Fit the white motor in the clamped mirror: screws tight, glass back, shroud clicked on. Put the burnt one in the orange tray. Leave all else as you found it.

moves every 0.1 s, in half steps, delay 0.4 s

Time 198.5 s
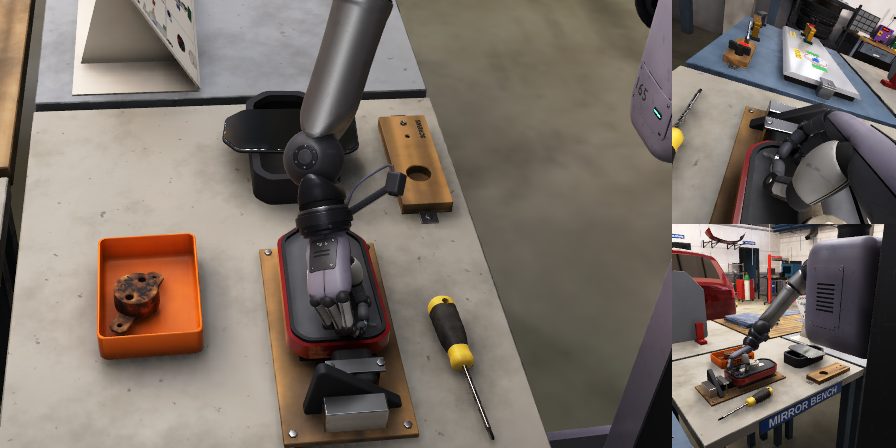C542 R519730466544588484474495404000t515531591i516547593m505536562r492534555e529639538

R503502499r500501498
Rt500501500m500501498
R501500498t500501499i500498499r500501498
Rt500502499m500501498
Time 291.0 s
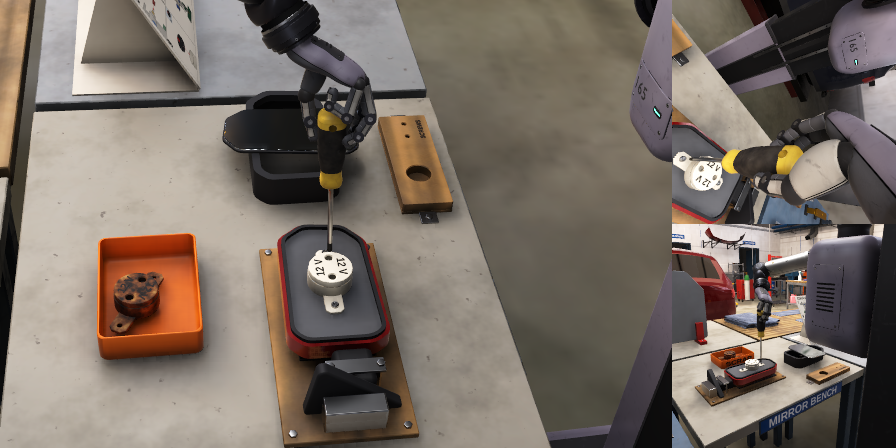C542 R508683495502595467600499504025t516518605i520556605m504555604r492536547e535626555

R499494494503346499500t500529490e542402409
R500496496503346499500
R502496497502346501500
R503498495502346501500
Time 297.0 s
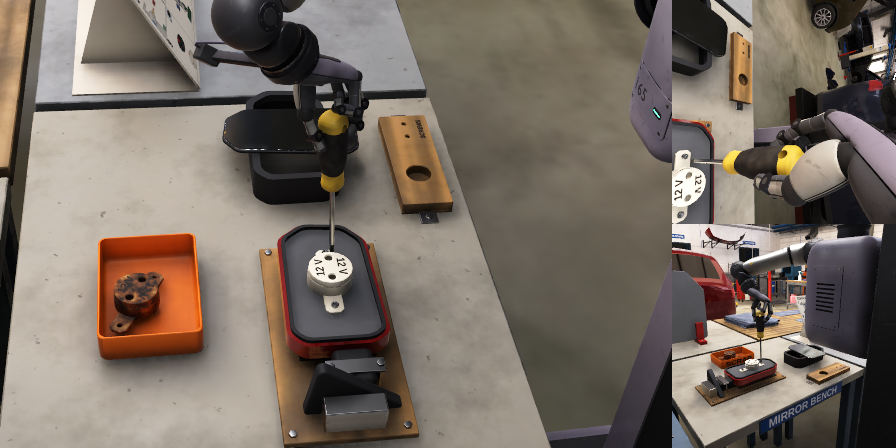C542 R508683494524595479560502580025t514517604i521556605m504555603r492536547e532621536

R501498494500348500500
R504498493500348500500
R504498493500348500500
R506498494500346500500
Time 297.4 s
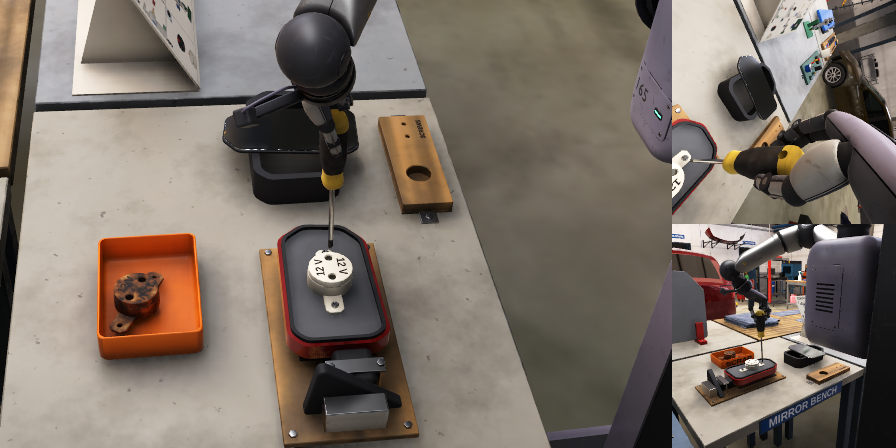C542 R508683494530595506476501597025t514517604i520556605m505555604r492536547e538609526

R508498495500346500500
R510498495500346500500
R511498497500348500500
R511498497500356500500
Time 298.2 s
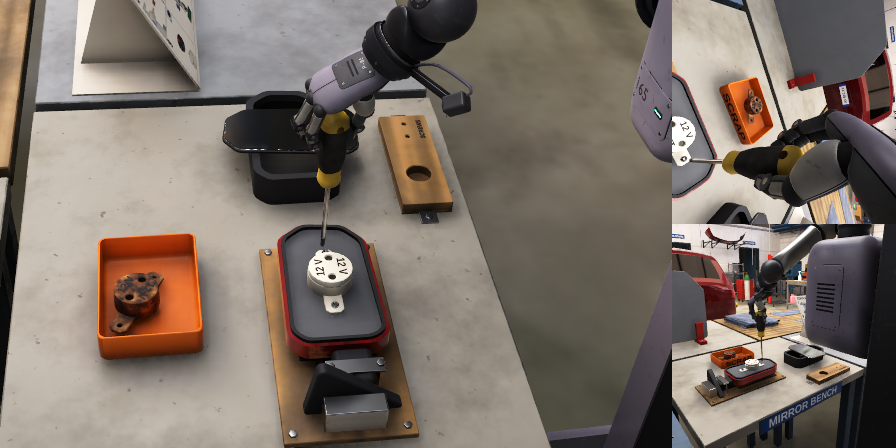C542 R507683494488595529410502456025t514517604i519556605m505555604r492536547e548599554

R501498498
hold
R502506501501500498500
R499518497501500494500
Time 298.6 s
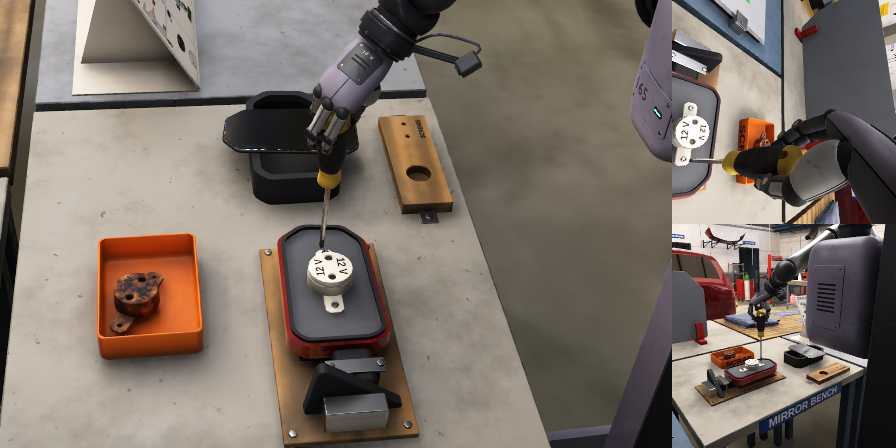C542 R508683494476595520439501421025t514517604i519556605m505555604r492536547e552602565

R498524496500526493500
R497518498499574494500t500529490i499486496
R496514500500620496500
R494512501501644498500e457492382
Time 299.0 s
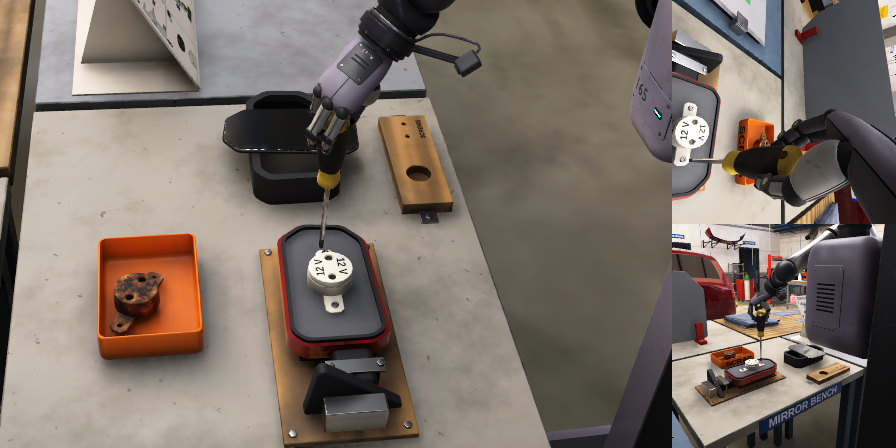C542 R508683494476595520439501421025t514517604i519556605m505555604r492536547e552603566

R494512501501654498500t504529490i498488496
R497512505502654501500
R500512507503656499500
R503512507503656499500t506530491
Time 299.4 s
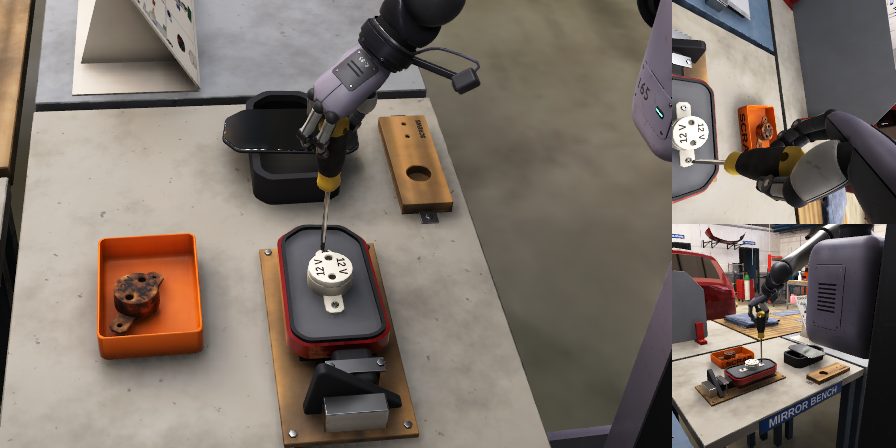C542 R508685494486596525417503444025t511517604i520555605m505555603r492536547e548602558

R504512505501656498500
R504512505501654498500
R506512506501654498500
R506512506501654498500t506530490m499488496
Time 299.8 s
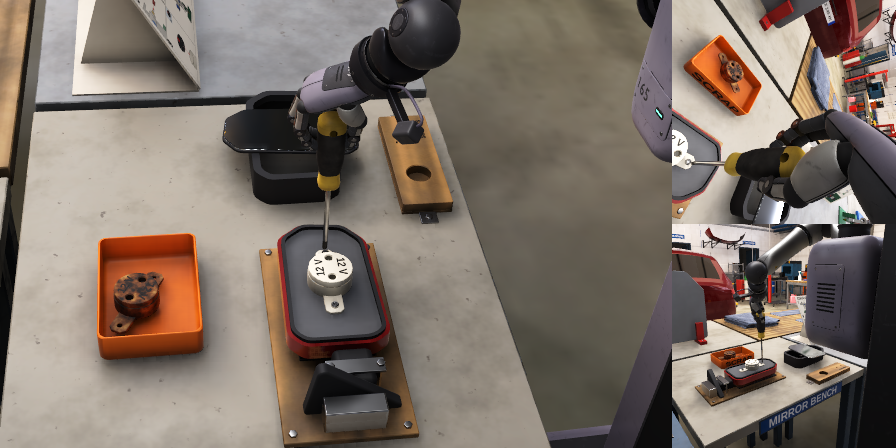C542 R507685494510596526404502528025t510517604i521554605m505555603r492536547e542602539

R507512504501656498500
R508512502501656498500
R508512502501656498500
R508512502501654498500
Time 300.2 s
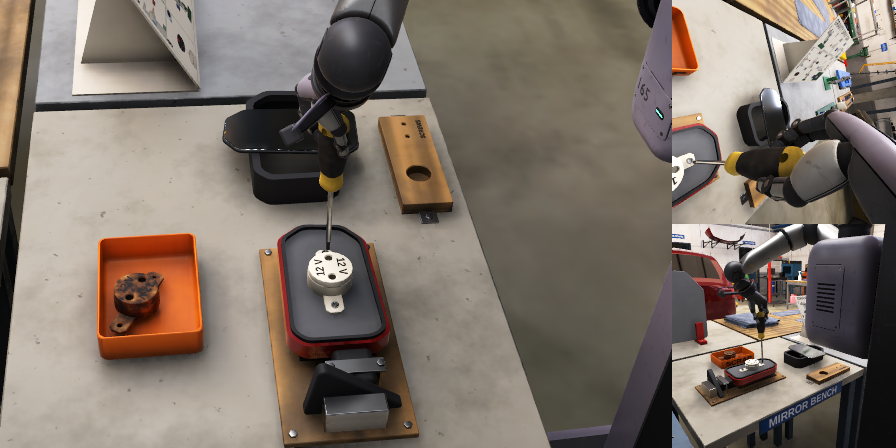C542 R508685495527596508461503592025t511517605i521554605m505555603r492536547e538608528

R507512500501654498500e495522584
R507512497499654497500t507530490e499538619
R506512494499656497500e510552645
R505512496499656497500e524552651
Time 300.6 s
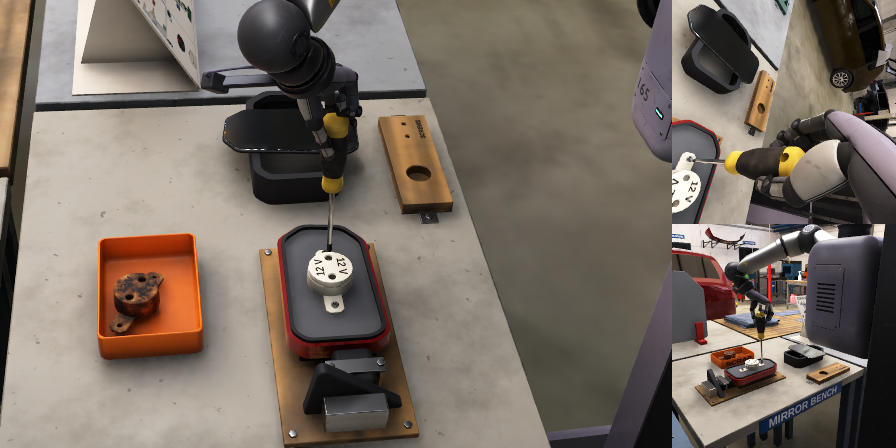C542 R509685495523596484547503588025t512517604i520555605m504555603r492536547e535615531

R503512495499656497500t502530490i498487496m501489497e543528639
R503512495499656497500
R502504492499630497500
R501494494499582497500
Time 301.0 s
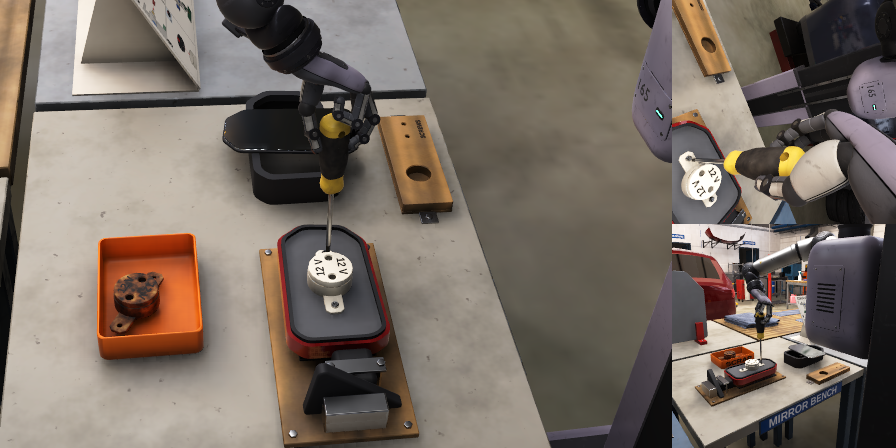C542 R509685494502596471598504520025t513517605i520555605m504554603r492536547e535619548

R499488497499512497500
R497488501501438498500t505530490m499487495
R498492503501386498500
R499496502498358499500
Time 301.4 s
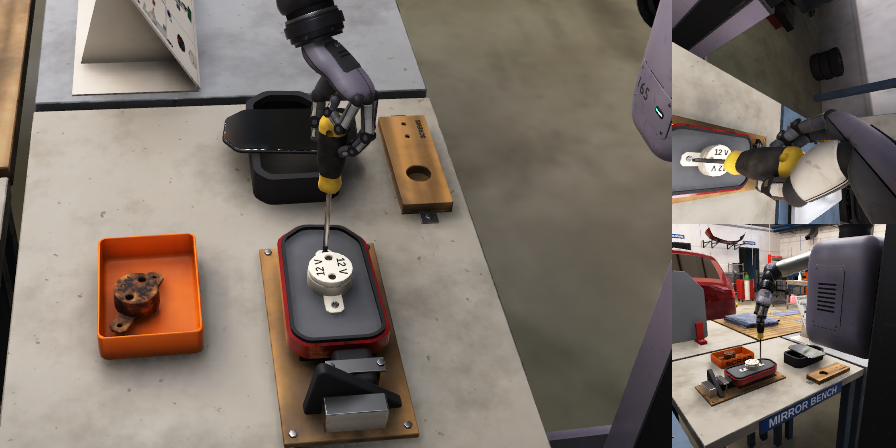C542 R509685494479596480578504438025t512517604i521555605m505555604r492536547e543621568

R499498502498348499500
R499498502498346499500
R498498499501346498500e471502383
R498498499501346498500
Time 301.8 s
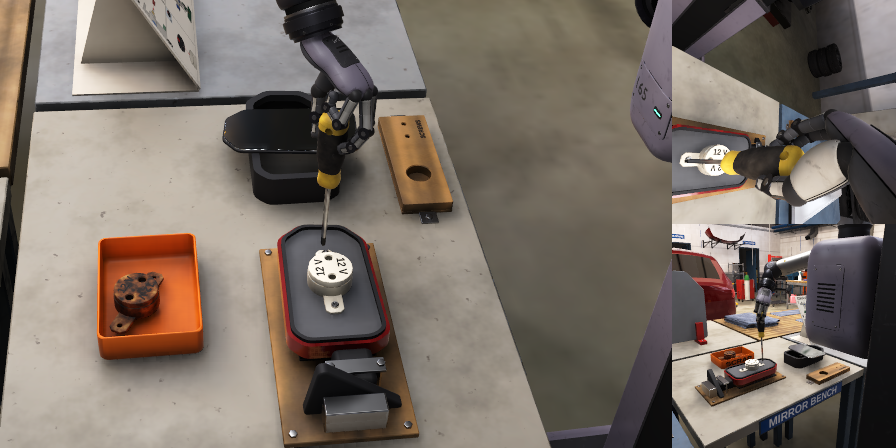C542 R509683494484596477587503451025t513518604i521556605m505556605r492536547e541621566

R498496496502346501500e499464398
R498496496502346501500e517436404
R498494496502346501500e531416416
R497496498502346501500
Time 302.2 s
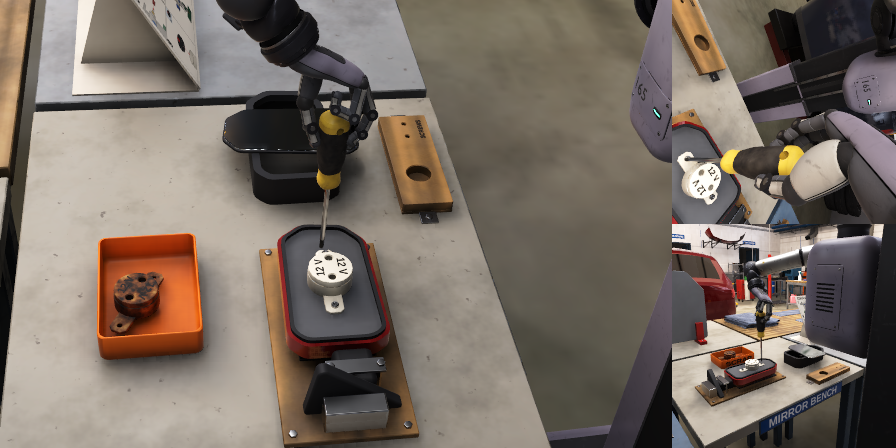C542 R509683494508596472593503536025t513518605i521556605m505555605r492536547e533624548

R497496498500348500500e530438478
R498498496501348498500
R499498494501346498500
R502498492500346500500
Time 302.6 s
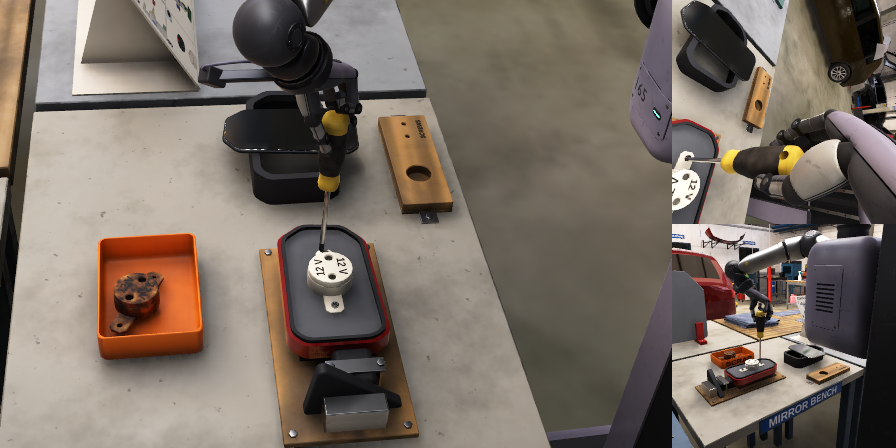C542 R508683494526596489531503595025t514518605i521556605m505555605r492536547e534616531

R504498493500346500500
R505498491500348500500
R506498494500348500500
R509498494498348499500
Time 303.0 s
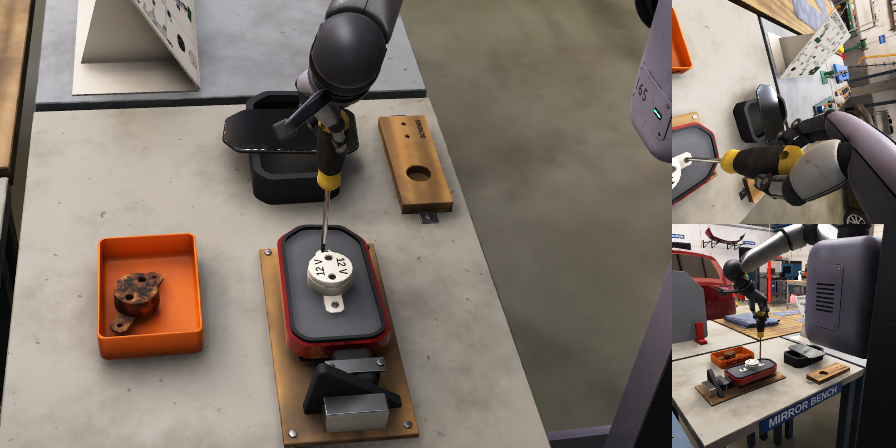C542 R508683495526596514446503584025t514518605i521556605m505555605r492536547e539606530

R509498496498346499500t504529490i497485495m500486493
R509498496500346500500
R507496497499372502500
R505496496498420503500
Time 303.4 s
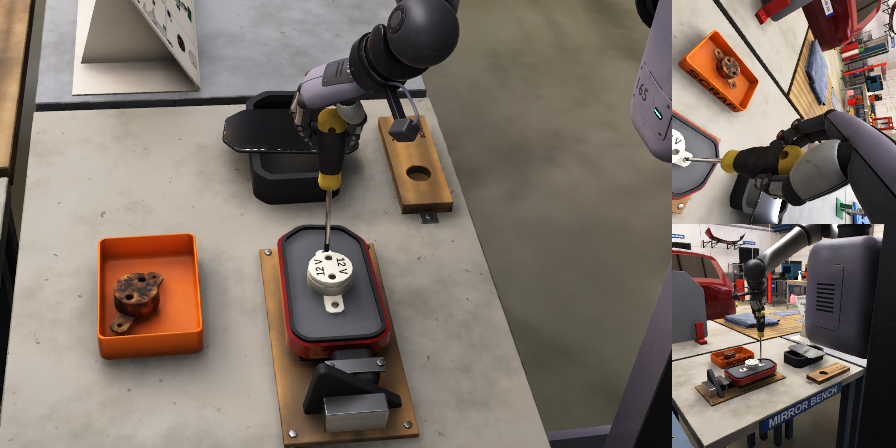C542 R507683494506596529401503511025t514518605i521556605m505555605r492536547e543601543

hold
Rt501529490m499487494
hold
hold
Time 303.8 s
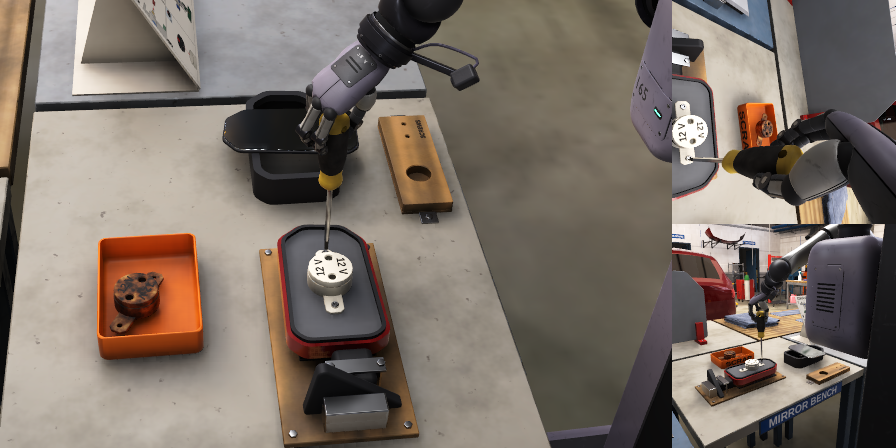C542 R508683494483596523427504431025t516517605i520556605m505555604r492536547e549604564

hold
Rt500529490
R501506498501500498500e494508501
R500518500504502498500
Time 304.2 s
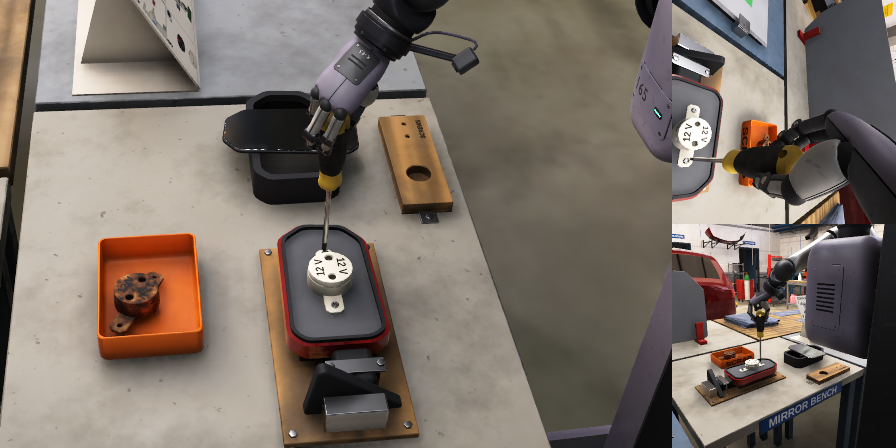C542 R508683493479596519439502421025t516517605i520556605m504554604r492536547e551605567

R499522502505528496500
R497516501504574498500
R497510501501618498500
R496508500500644500500e460488386
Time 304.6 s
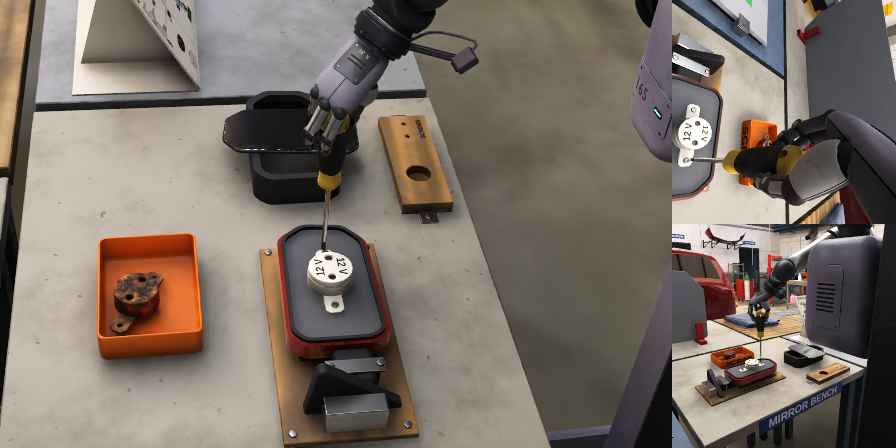C542 R508683494479596519439503421025t515518605i520556605m504554604r492536547e551605567

R494508501502652501500e461498380
R498508503502654501500t500529491i499486496
R500508504502656501500
R502508504502656501500
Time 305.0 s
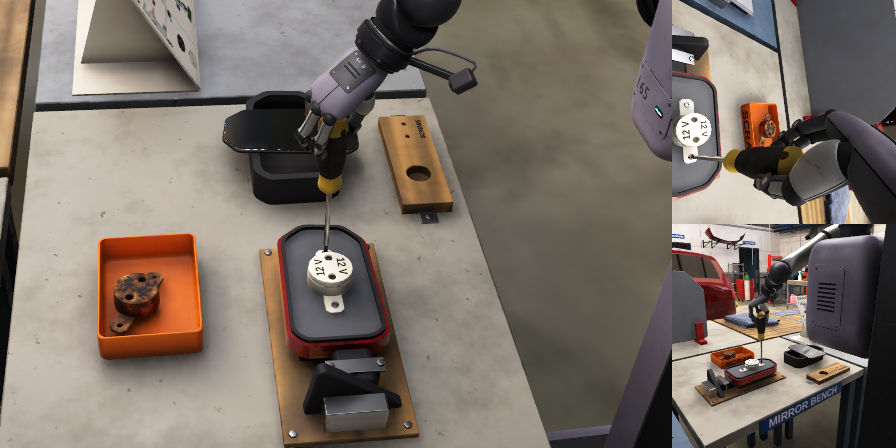C542 R507685494489596526417505445025t514517605i520556605m504554604r492536547e547604559

R504506505503656499500
R507506504503654499500t504530490i498488496
R507506504501654498500
R507506504500654500500
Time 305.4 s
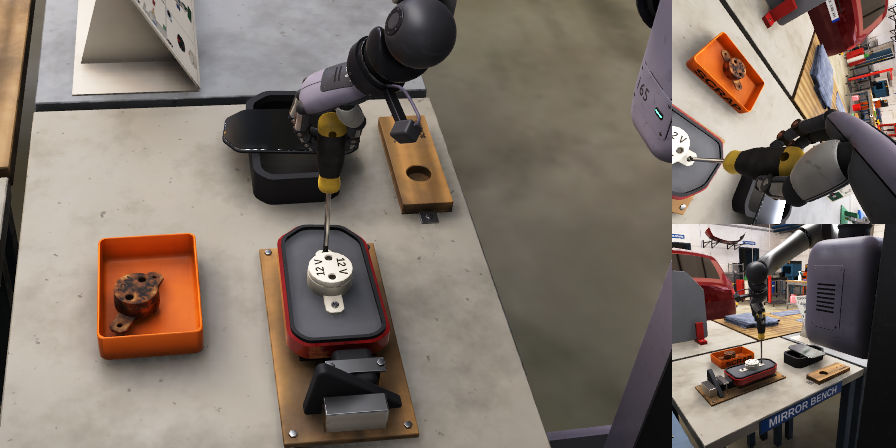C542 R507685495512596525404505529025t512517605i521555605m504554604r492536547e541604541

R508506502500654500500t506530490
R508506502501656498500
R507508500501656498500
R507508500501656498500
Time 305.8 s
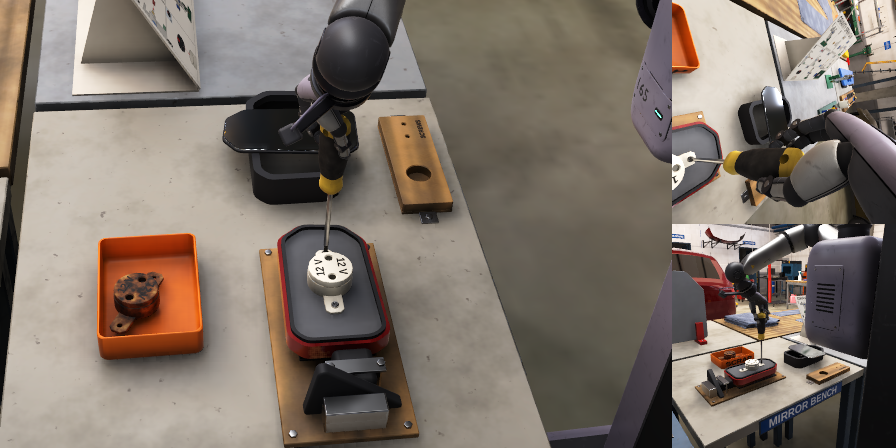C542 R508685495528596507462504592025t511517605i521554605m504554603r492536547e537610531

R506508499501654498500
R507508497501656498500e503530610
R505508496501656498500e514538633
R505508496501656498500e527542643
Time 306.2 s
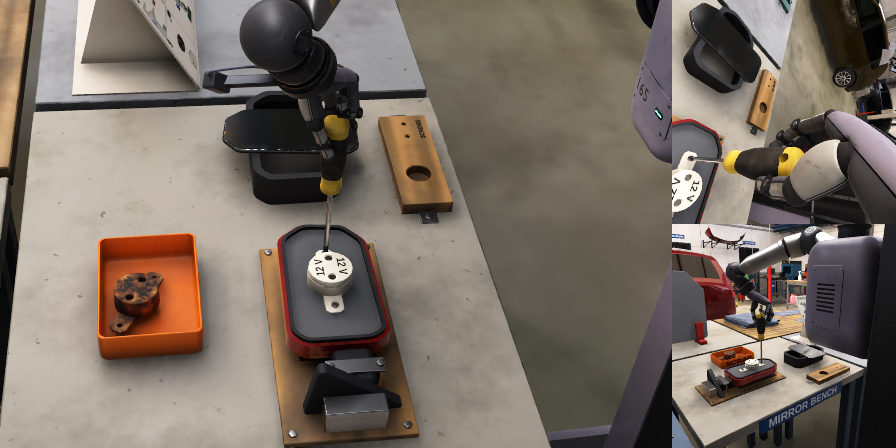C542 R509685495523596483548505588025t512517605i521554605m504554603r492536547e534616533

R503506495498656499500e541520628
R502506492498656499500
R501500491498630499500
R501488494498582499500
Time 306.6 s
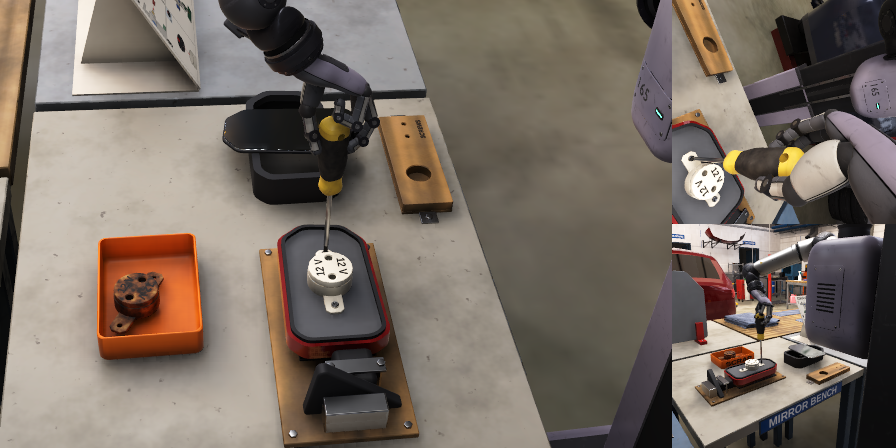C542 R509686494501596472598505519025t512517605i521554605m504554603r492536547e535619548

R500482496498512499500
R500484500498438499500
R499490502500384500500
R501496503501356498500
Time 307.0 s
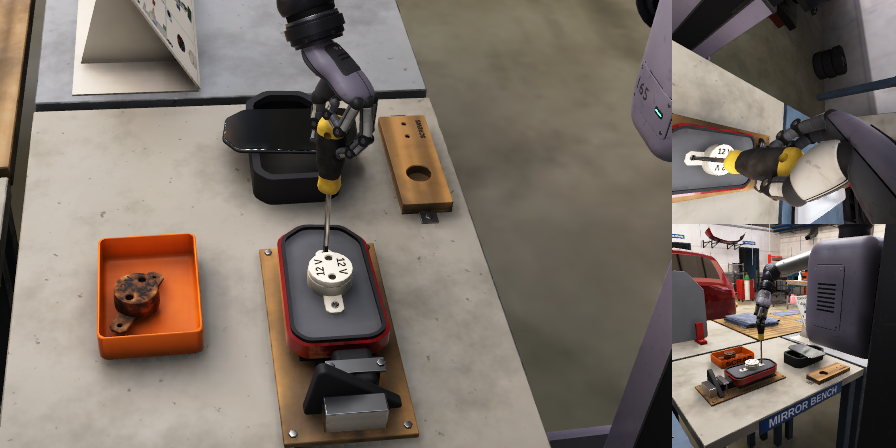C542 R509685494479596481578505438025t513517605i521554605m504554603r492536547e543620568

R499498502499348497500
R499498502499348497500
R499498502498346499500e471502391
R497496501500346500500
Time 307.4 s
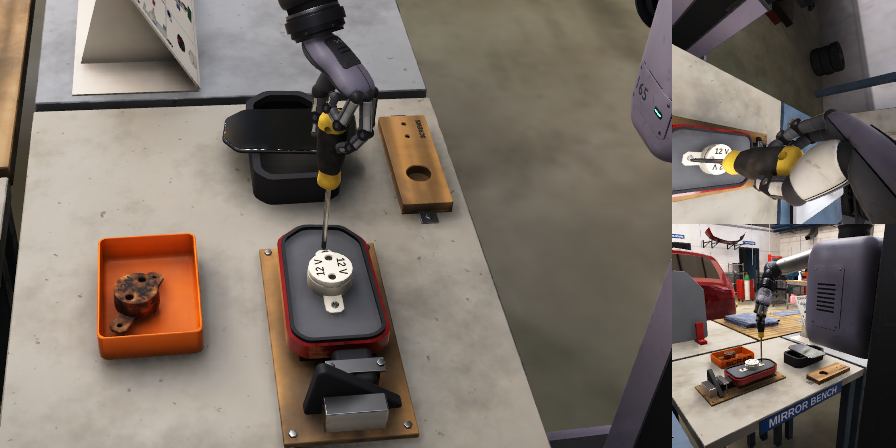C542 R509683494482596478587505451025t514517605i521555605m504554603r492536547e541620565

R498496499502346501500e495472405
R498496496502346501500e511446410
R498496496502346501500e523430425
R498498496503346499500t503530490i497486496
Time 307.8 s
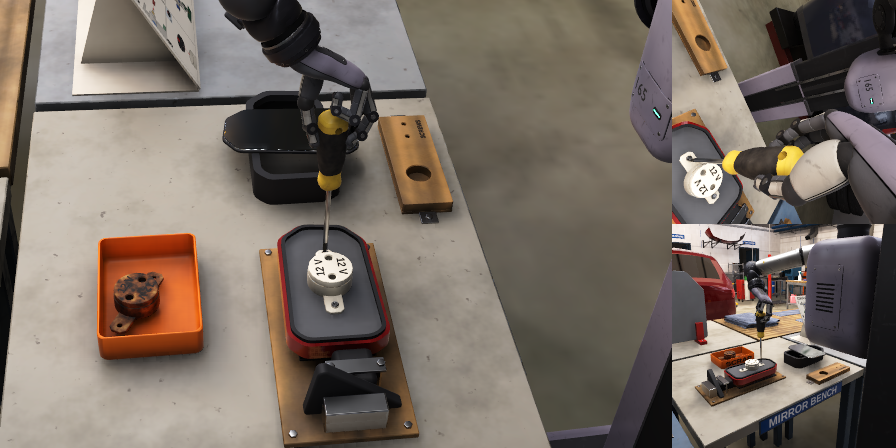C542 R509684495506596472593504536025t514517605i521555605m504554603r492536547e533623548

R497496498503348499500
R498498496501348498500
R499498494498348499500
R501498494498346499500
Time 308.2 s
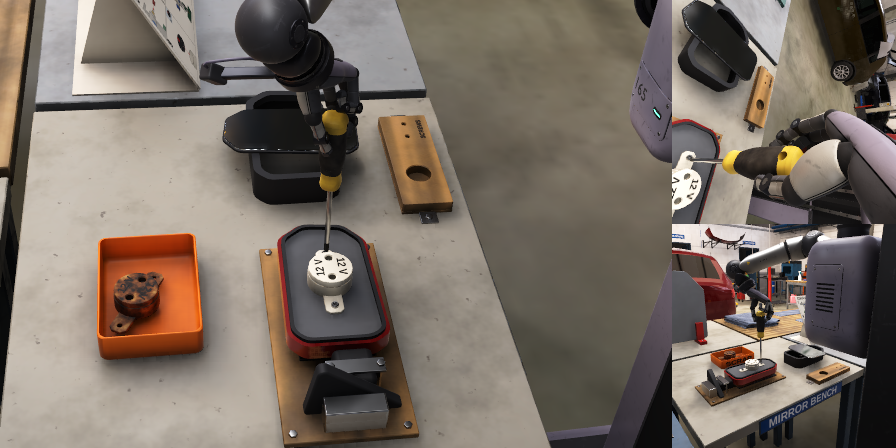C542 R508684495526596487531505595025t514517605i521555605m504554603r492536547e534616533

R502496492500346500500
R504496493500346500500
R504498493500348500500
R506498494500348500500
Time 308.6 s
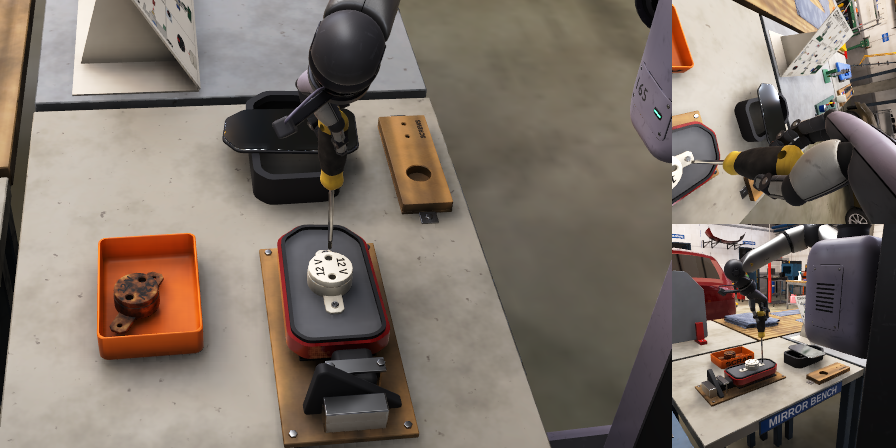C542 R508684495527596512446504584025t514517605i520555606m504554604r492536547e537609533

R508498495500348500500
R509498496500346500500
R508498495499372502500
R505498496499420502500
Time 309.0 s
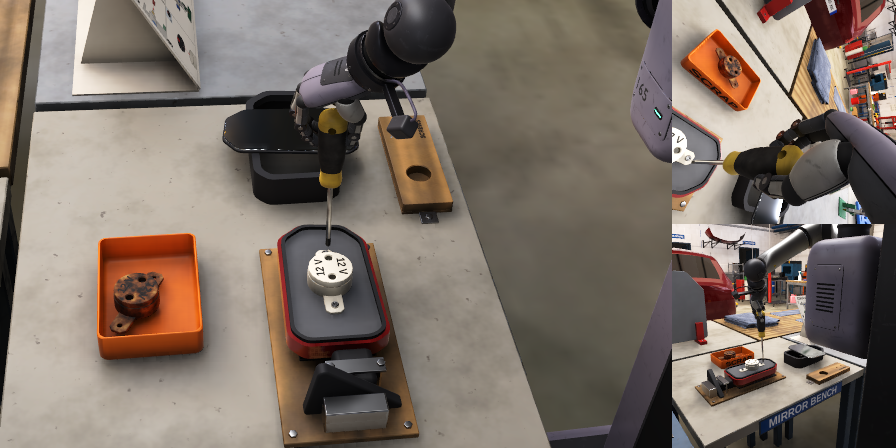C542 R507683495508596528401505511025t514517605i520555606m504554604r492536547e542604546

hold
R500498496500490500500
Rt501529491i497485495
hold
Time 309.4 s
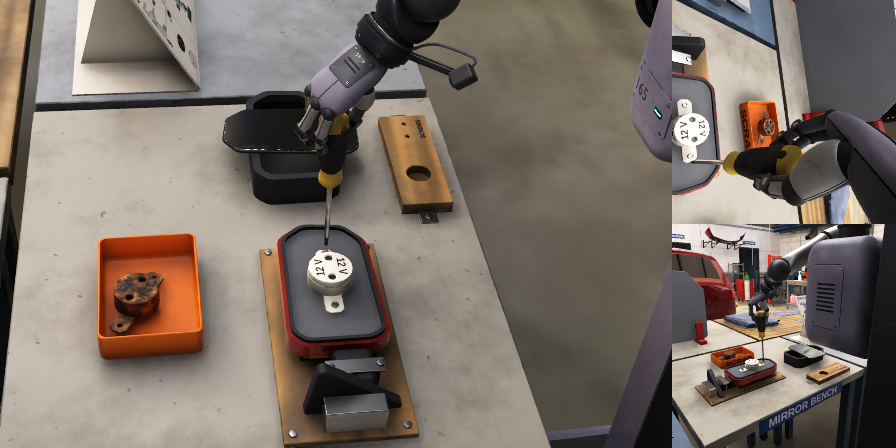C542 R507683494485596524427506432025t514517605i520555606m504554604r492536547e548607565

hold
R501498498497500498500
R502498497495500497500
R502498497495500497500
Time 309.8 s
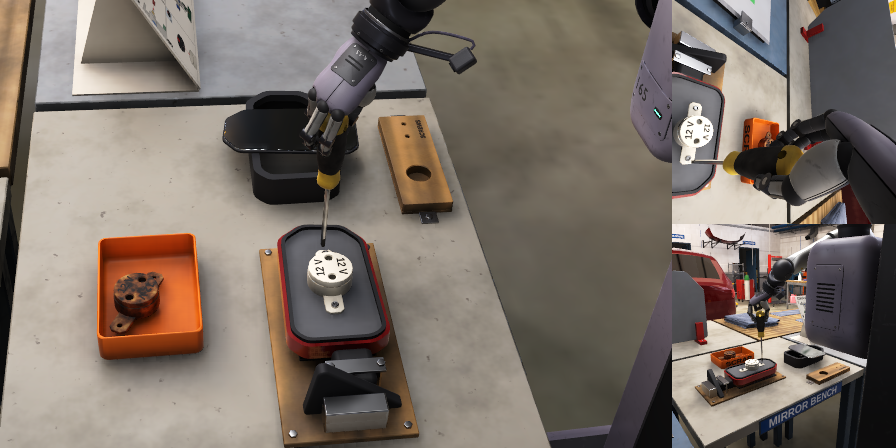C542 R507683494480596521439505421025t514517605i520555606m504554604r492536547e550608568

hold
hold
hold
hold
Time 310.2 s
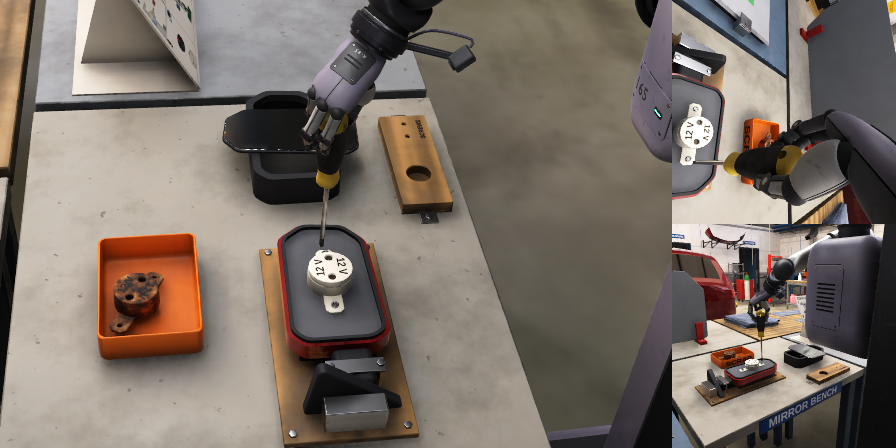C542 R507683494481596520439504421025t514517605i519556606m504554604r492536547e550608569

R500514496
R500526496500508500500t500529491
R499526497500550500500e473508467
R498518499501596498500e464496433
R496516502501634498500e455490402
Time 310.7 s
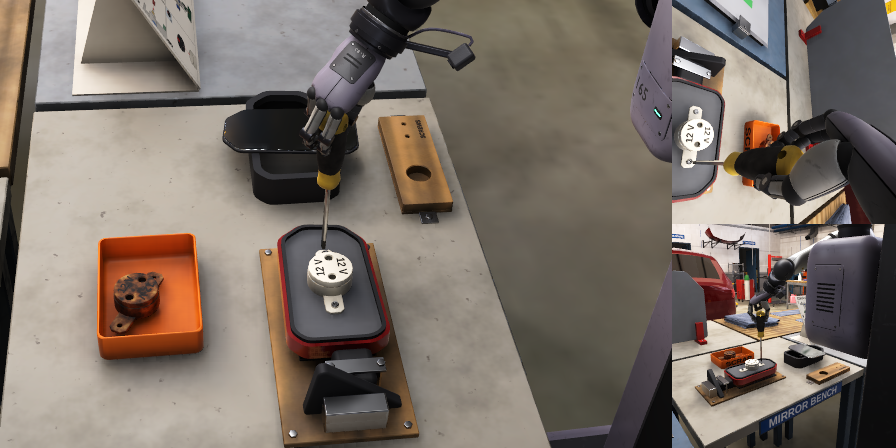C542 R507683494482597518439504421025t514517605i519556606m504554604r492536547e550609569

R493514503500650500500t505530490i499488495m501488495
R495514504500654500500t505531489m501490497
R499514506500656500500
R502514508501656498500
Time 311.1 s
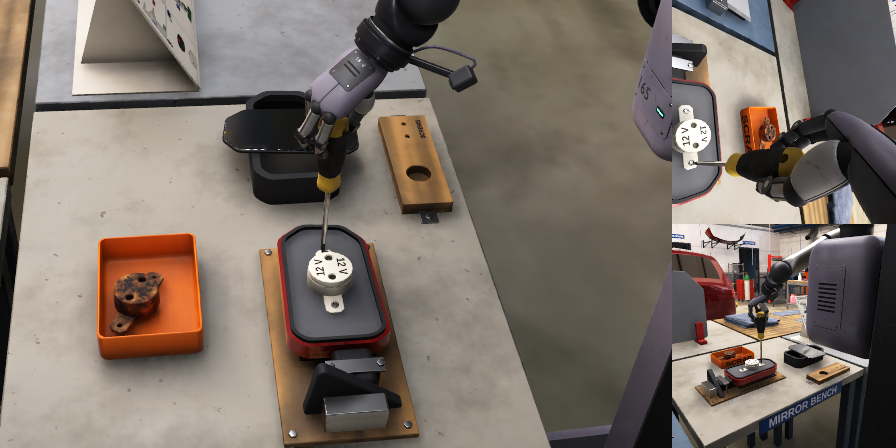C542 R507685493489597523417503444025t510516605i519554605m504554603r492536547e547609565

R505514508501654498500
R506514506501654498500
R507514504501654498500
R508514502502654497500e482536456
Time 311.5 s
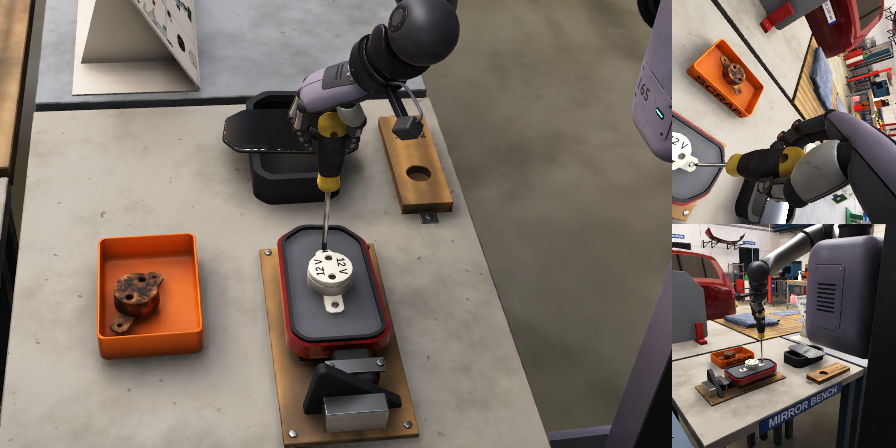C542 R507685494510597522404503528025t510517604i520554604m504555603r492536547e540607546

R508514502499654497500e486530473
R507514500499654497500
R508514498498656499500
R507514497499656497500
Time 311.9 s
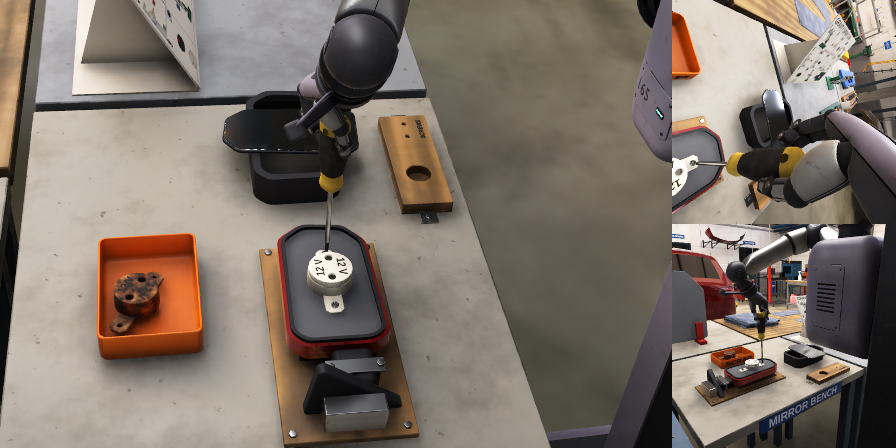C542 R508685495524597506462504592025t510517604i520554604m504555603r492536547e536611534

R507514497498656499500e493526569
R505514496499656497500e499524589
R506514494499656497500e507532615
R503514495499656497500e518532626
